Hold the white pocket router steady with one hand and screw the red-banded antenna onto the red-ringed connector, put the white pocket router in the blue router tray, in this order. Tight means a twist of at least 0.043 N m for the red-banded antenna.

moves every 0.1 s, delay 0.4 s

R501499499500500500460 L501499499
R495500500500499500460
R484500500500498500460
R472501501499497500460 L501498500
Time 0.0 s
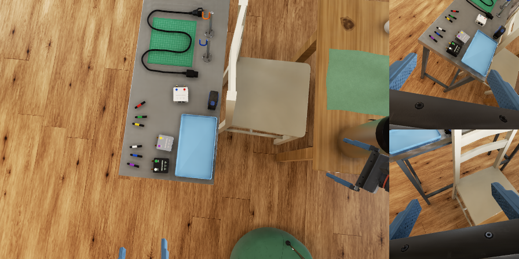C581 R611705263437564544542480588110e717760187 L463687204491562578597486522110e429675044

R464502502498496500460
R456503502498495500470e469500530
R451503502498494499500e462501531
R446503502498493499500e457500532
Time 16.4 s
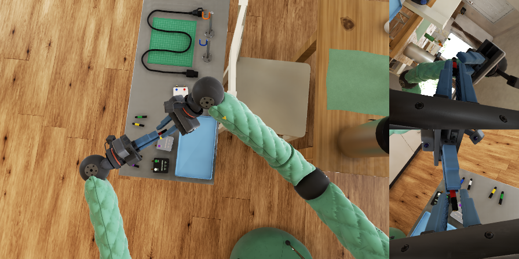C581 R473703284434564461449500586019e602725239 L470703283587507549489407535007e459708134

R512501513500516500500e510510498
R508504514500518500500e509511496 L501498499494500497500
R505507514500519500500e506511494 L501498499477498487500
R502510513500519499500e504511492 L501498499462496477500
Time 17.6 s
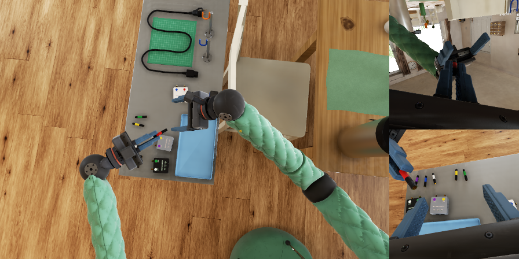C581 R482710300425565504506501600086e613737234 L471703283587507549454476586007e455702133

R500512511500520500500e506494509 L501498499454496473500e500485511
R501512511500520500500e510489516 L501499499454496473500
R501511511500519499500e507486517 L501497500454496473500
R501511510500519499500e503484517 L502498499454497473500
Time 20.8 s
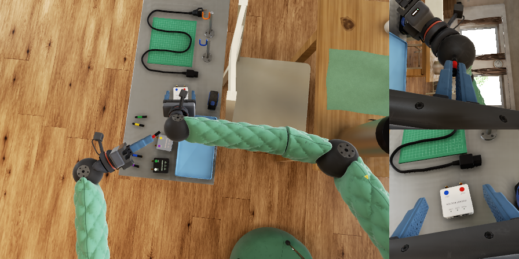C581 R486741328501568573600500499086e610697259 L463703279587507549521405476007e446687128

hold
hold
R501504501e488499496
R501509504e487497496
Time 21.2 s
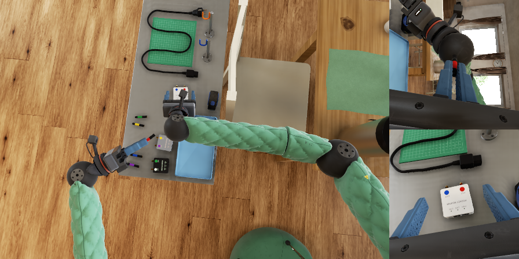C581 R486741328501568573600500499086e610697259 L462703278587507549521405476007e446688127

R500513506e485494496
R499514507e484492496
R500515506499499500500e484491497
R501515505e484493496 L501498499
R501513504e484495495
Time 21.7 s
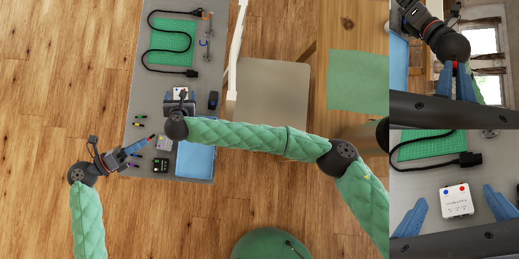C581 R486744329501568573600500500086e609695260 L462703278587507549521405476007e446688127

R501512501e484499494
R501508500e484499494
R500504499e484498494
hold
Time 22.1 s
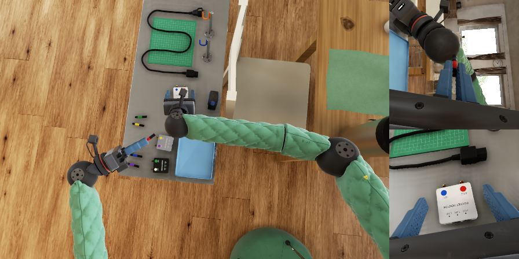C581 R486751332500568573600499500086e607690260 L462703278587507549521405476007e446688127

hold
hold
R502499499500500500460
R502499499500500500460
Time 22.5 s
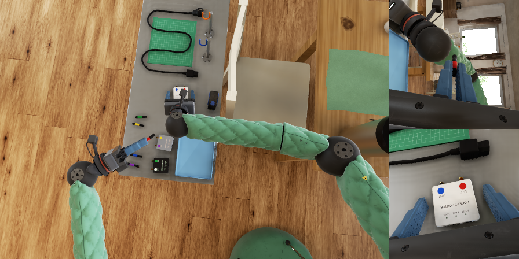C581 R485755333500568573600500500086e606688261 L461702278587507549521405476007e446688127

R501499499500500500460
R501498500500500501460
R501498500500500501490
R501498500500500500490
R501498499500500500490
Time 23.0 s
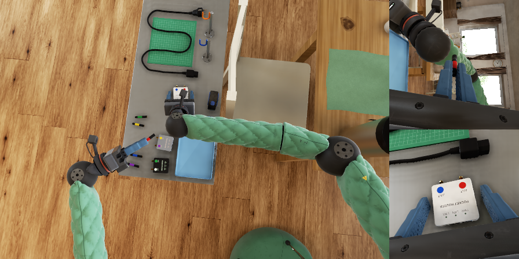C581 R486755332500568573600499500067e606688261 L461703278587507549521405476007e446688127

R501498499
hold
hold
hold
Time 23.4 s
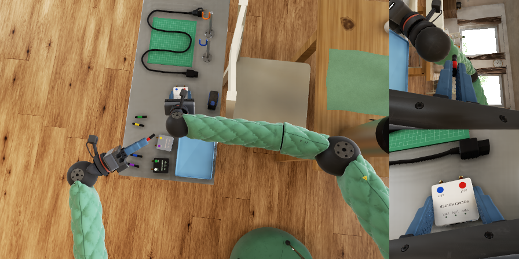C581 R485755333500568573600500500057e606688261 L461703278587507549521405476007e446688127

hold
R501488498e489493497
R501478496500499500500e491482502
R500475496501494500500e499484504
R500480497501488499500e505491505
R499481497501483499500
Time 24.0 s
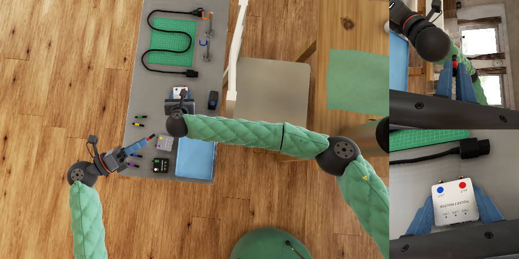C581 R485755332500568573600500500057e607687261 L462703278587507549521405476007e446688127

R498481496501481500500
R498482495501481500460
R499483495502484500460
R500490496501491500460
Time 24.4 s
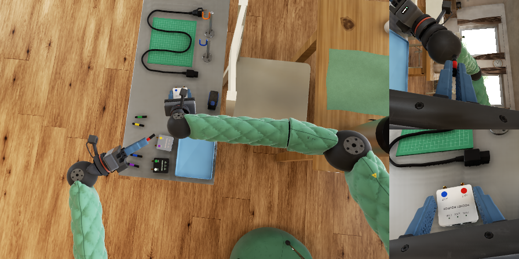C581 R485746331492567574599499512058e613679266 L461702278587507549521405476007e446688127

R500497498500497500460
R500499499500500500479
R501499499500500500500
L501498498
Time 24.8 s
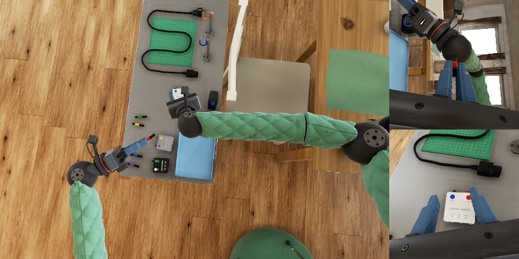C581 R484739330475566571594498535042e621676269 L462702278587507549521405476007e446688127

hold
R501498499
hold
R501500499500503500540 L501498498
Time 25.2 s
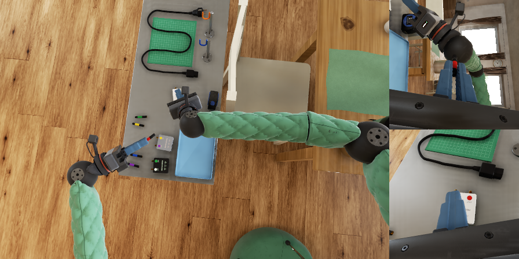C581 R484739329473566570593498537000e622676269 L462703278587507549521405476007e446688128

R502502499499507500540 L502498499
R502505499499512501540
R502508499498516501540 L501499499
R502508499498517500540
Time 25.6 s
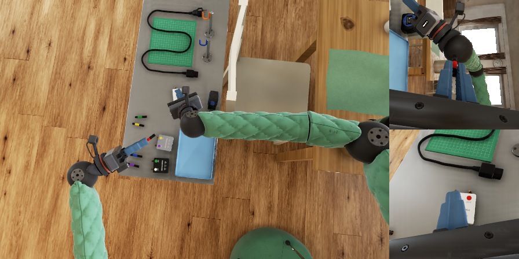C581 R484739329474566570593498537000e621676269 L462702278587507549521405476007e446688127

R502505500499514500540
R502503499499509501525 L501497499
R502500499500504501500
hold
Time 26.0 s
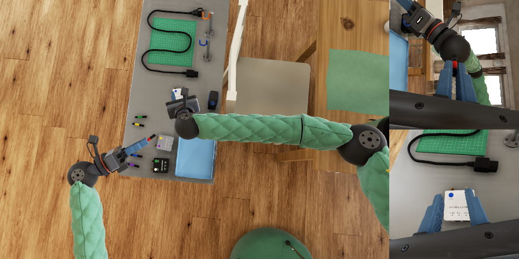C581 R484743329487568572598500519050e614679266 L462703278587507549521405476007e446688127

hold
hold
hold
hold
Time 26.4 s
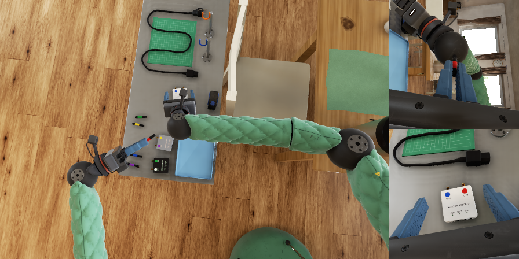C581 R485744329494568573600500507086e611680265 L462702278587507549521405476007e446688127

R502499500
hold
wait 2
R500507502500500500490
R500516504
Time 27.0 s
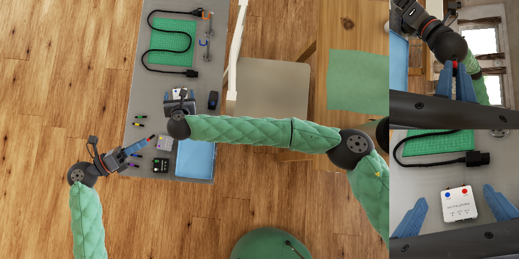C581 R485744330494568573600500507086e611680265 L462702278587507549521405476007e446688127

R500519503
R501517502499499500500
R501513500
R501508500500500500500
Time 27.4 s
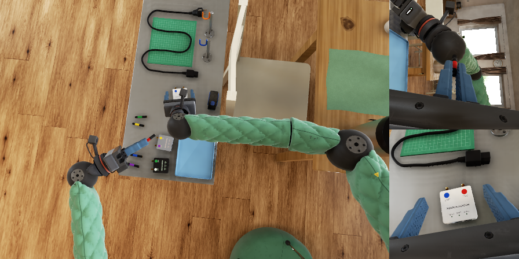C581 R485747330494568573600500507085e610681265 L462702278587507549521405476007e446688127

R501503499
R501500499
R501499499500500500460
R501498499500500500460
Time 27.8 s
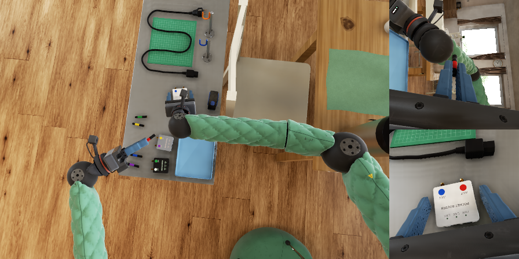C581 R485754331494569572600500508076e609684263 L462702278587507549521405476007e446688127

R502498499500500500460
R501498500500500500460
R501498500500500500460
R501498499500500500490
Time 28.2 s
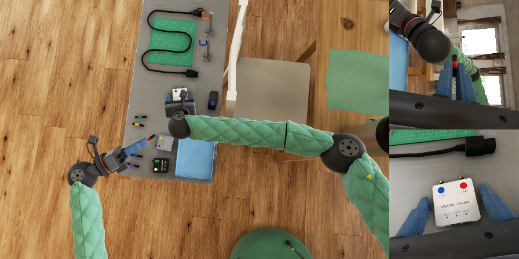C581 R485755331494569573600500508076e608685263 L462702278587507549521405476007e446688127

R501498499500500500490
R501498499500500500490
hold
hold
hold
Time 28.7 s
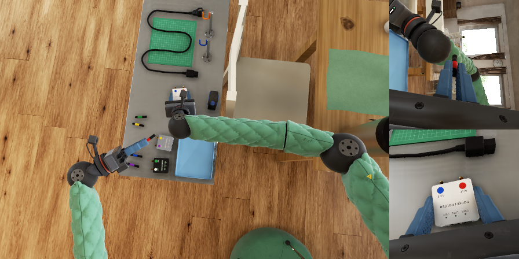C581 R485755331494569573600500508057e609685263 L462702278587507549521405476007e446688127

hold
R501489498
R501479497500499500500
R500477496500494500500
R500480496501488500500
R499481497501484500500e511492506
R499481496501483500500e513492506
R499481495501482500500e514493506
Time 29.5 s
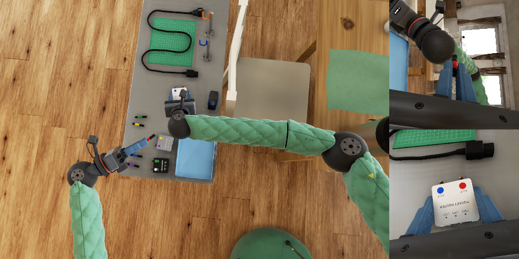C581 R485751331494569573600500508057e610683264 L462702278587507549521405476007e446688127

R499481493501481500500e514493506
R499481493501481501500e515494505
R500482491501481501500e514493505
R500482490501481500500e513493504
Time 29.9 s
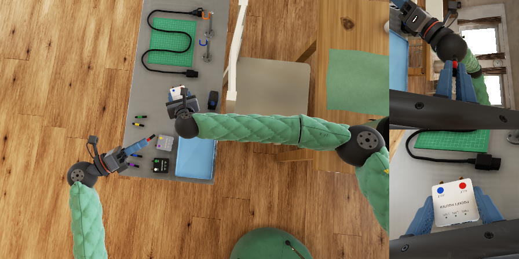C581 R484743329479568571596499529057e618678268 L462702278587507549521405476007e446688127

R501482490501482500500e511493504
R501483489501482500500
R501484487501482500500
R502483487501482500500
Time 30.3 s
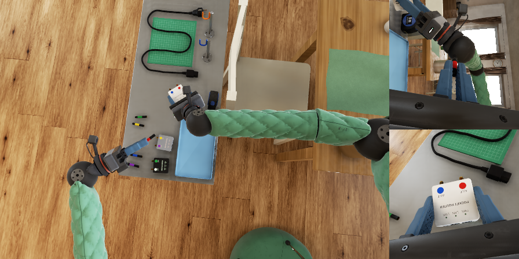C581 R483736326460566563584498554057e629673271 L462702278587507549521405476007e446688127

R503484486501481500500
R504486486501481500500
R503486485501481500500
R503486485501482499500e502484501
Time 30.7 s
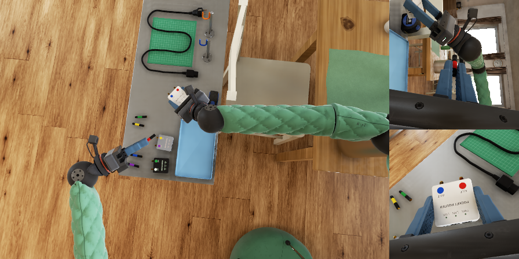C581 R483728321443565550564497577057e639667274 L462702278587507549521405476007e446688127

R503486484500482499500
R504484484501481500500
R505487484501481500500
R504485484501482500500
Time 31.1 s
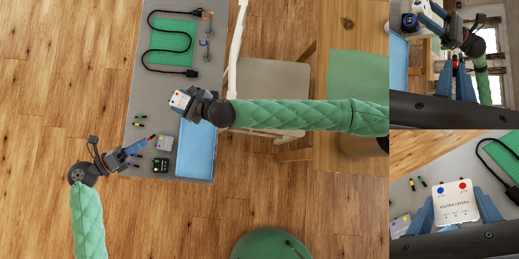C581 R484723315431565534540495592057e646660275 L462702278587507549521405476007e446688127

R504485484501482499500
R504485483501481499500
R504485483501481500500
R503486483501482500500
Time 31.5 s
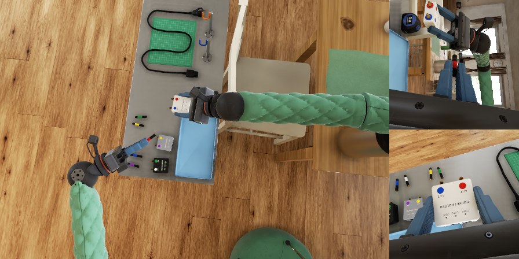C581 R486717309425565515513493599057e650656276 L462702278587507549521405476007e446688127

R502486482501481500500
R499486481501481500500
R498487481501481500500
R496489481501482500500
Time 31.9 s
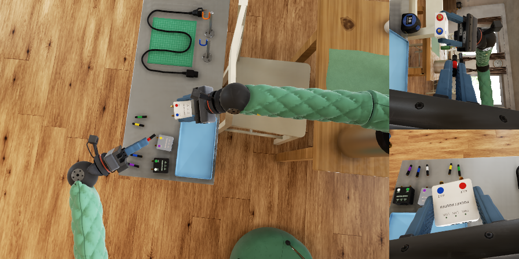C581 R487712303424565497489492599057e652659276 L462702278587507549521405476007e446688127

R494491482501482500500
R492494483501484500500
R490495485501487500500
R487495485501493500500e472504496
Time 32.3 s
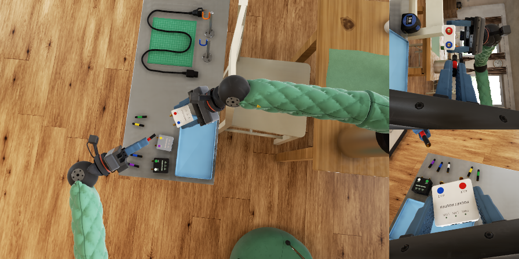C581 R487707296428565477462490592057e650664275 L462702278587507549521405476007e446688127

R486497485e475501497
R491497491
hold
hold
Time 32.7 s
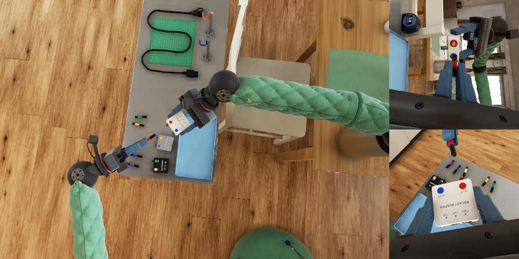C581 R483705290435566462442489581057e642666274 L462702278587507549521405476007e446688127

L501499499
L502499500
L505499502
R500498498 L508500504e513508518
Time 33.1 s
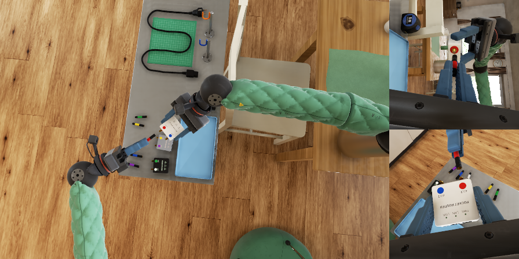C581 R479704286436566461440489579057e638665274 L462702278587507549521405476007e446688127

L508500504e514510518
L506499503e514511517
L503498501e512508516
L503498500e511507515
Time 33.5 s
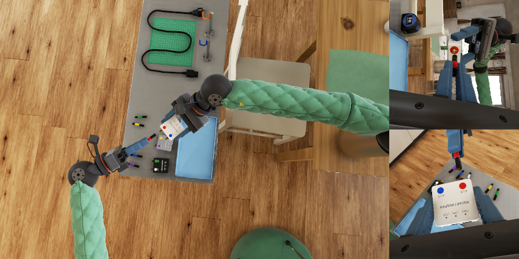C581 R479704286436566461440489579057e638665274 L463703279587507549521405476007e447689128

L503498500e512508515
L503498501501500501500e512507516
L502498500507500505500
L502498500512500509500
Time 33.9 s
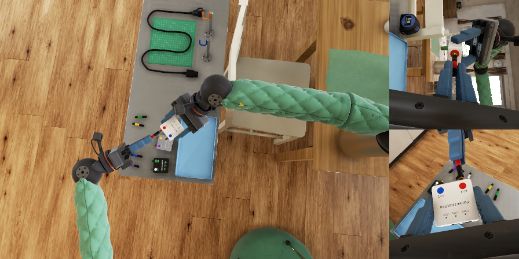C581 R479704286436566461440489579057e638665274 L465703280587507549521405476007e449693129

L502498499515500512500
L501498499516501512500
L501498499516501512500
L501498499516500512500
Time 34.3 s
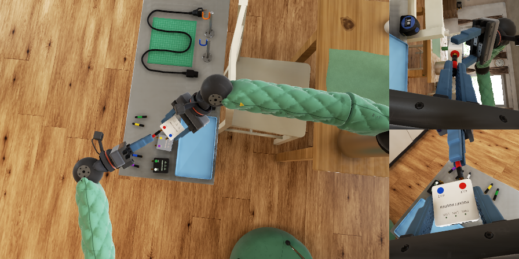C581 R480704286436566461440489580057e638665274 L466703281587508549526408470007e450695129

L502498499516500512500e505501509
R500499498 L501498499515501512500
L501497499515501512500
L502498499516501512500
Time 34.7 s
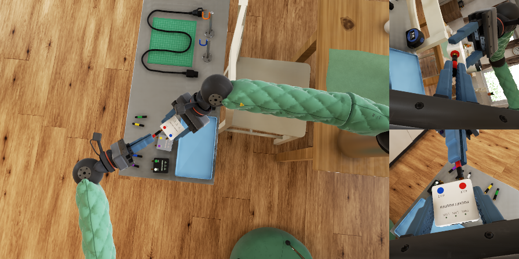C581 R479704286436566461441489580057e638665274 L466703281585512551541424450007e450697128

L502498499516501512500
L501498499515501512500
L501498499516501512500
L501497499516500512500
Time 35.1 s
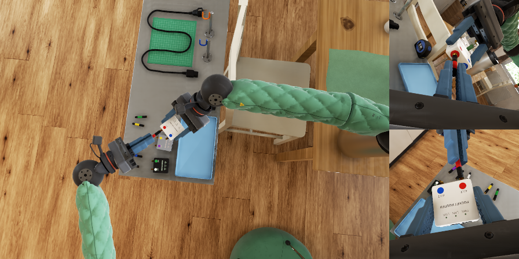C581 R480704286435566461440489580057e639665274 L466703281583515553552446434007e450698127

L501498499516500512500e505504507
L501498499515501511500
L501498499515501512500
L501498499515501512500
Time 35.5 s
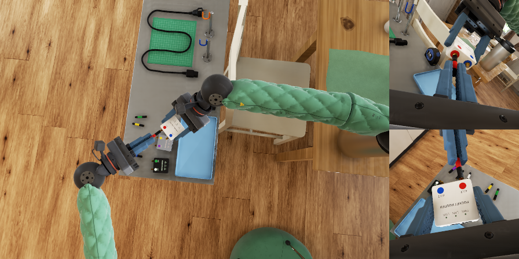C581 R480704286435566461440489580057e639665274 L466703281581517556558469425007e450700126

L501498499516501512500
L501497499516501512500
L502497498515501512500
L502498498516501512500
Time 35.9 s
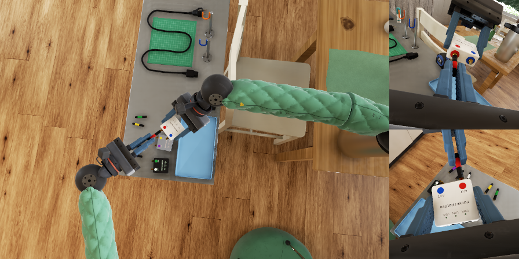C581 R480704286435566461440489580057e639665274 L466703281579517559560497420007e450702124

L501498499516501511500e507507507
L501498499515501511500
L501497499515501512500
L502497499516501512500
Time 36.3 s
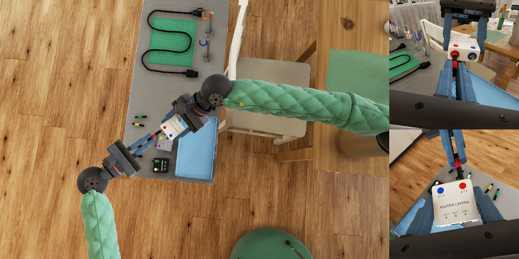C581 R480704286436566461440489579057e639665274 L466703281576517563557530423007e452707122

L502498499516501512500
L502498499516501512500
L501498498515501511500
L501498499516501512500
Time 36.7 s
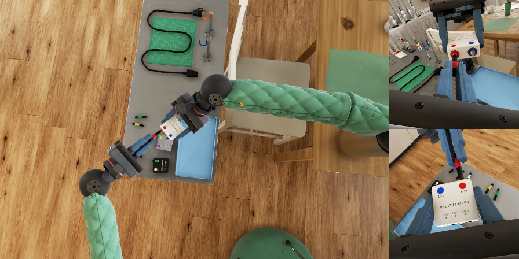C581 R480704286436566461440489579057e638665274 L466703281574515566549556433007e453710120

L502498499516501512500
L502498499515501511500e509506509
L502497499515501512500
R499498499500500500500 L501497498515501512500
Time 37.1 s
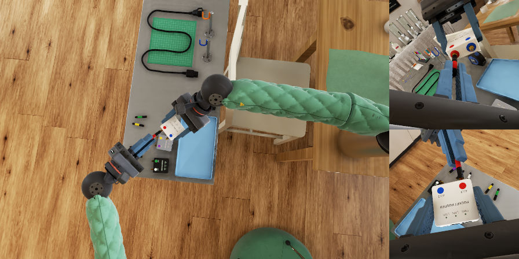C581 R480704286436566461440489579057e638665274 L466703281572512569536578449007e455715120

L502498498516501512500
R500499499 L502498499516501512500
L502498499516502512500
L502498499516502512500
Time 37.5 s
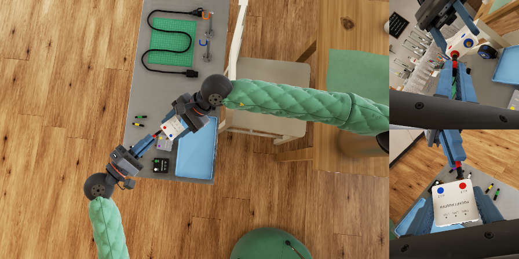C581 R480704286436566461440489579057e638665274 L466703281571509570523591466007e457718119

L502498499515501512500
L501498498515501512500
L501498498516501512500e510504512
L501498499516501512500
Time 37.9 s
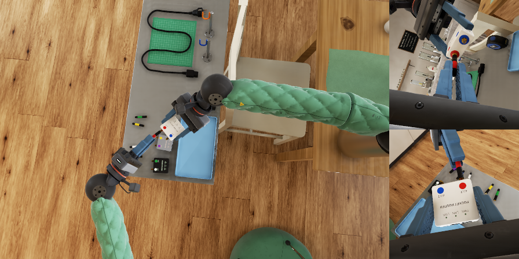C581 R480704286436566461440489579057e638665274 L466703281570505571505599488007e460722120

L501498499515501512500
L501498499515501512500
L501498498516501512500
L501498498515501511500
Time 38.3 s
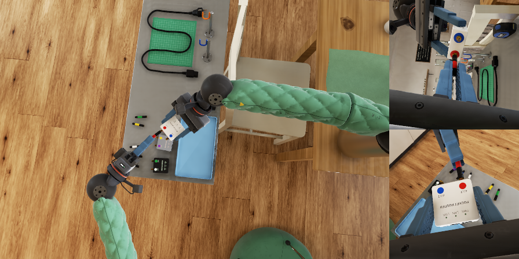C581 R480704286436566460440489579057e638665274 L466703281570500571488599512007e464726121

L500499497509501507500
L499498496
hold
L499498497
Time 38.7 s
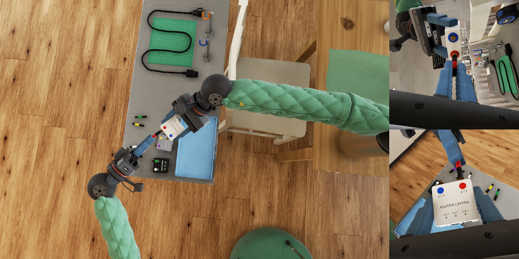C581 R480704286436566460440489579057e638665274 L466703281571496570469588537007e469729124

R500498500
hold
hold
L499498497
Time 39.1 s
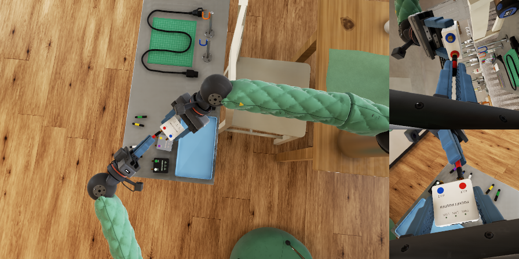C581 R479704286436566460440489579057e638666274 L466703280572495570466584541007e469730124

L498498496
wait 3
L499498497500500500515
L499498497500500500510
hold
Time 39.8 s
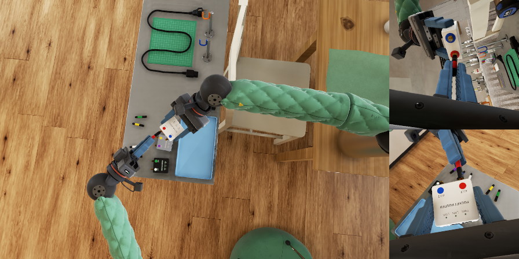C581 R479704285436566460440489579057e638666274 L465703280572495570466584541007e469730124

hold
hold
hold
L501498500498504501500
L503498501496511505500
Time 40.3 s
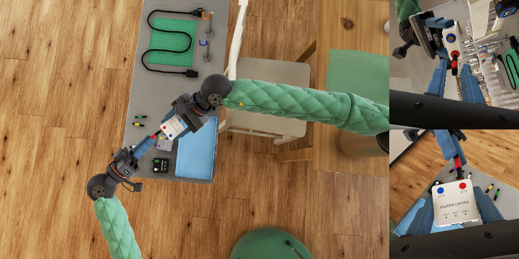C581 R479704286436566461440489579057e638665274 L465703280572495570465584541017e469730124

L503498501487511498500e491469525
L502498500472505482500
L500498498461500470500
L500498498458499467500e493486505
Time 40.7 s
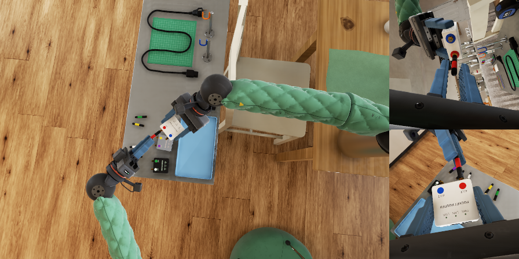C581 R479704286436566461440489579057e638665274 L466703280575498566466585541017e467726127

L500497498457499467500
L499498498457499467500
L500499498457498466500e493486505
L500498499458498467500
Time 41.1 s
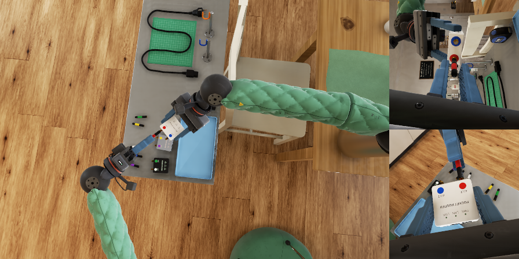C581 R479704286436566461440489579057e638665274 L466703281580503560496600502017e463719127

L500497499458498467500
L500499498457498466500e494485506
L500498498457499467500
L500498498457499467500
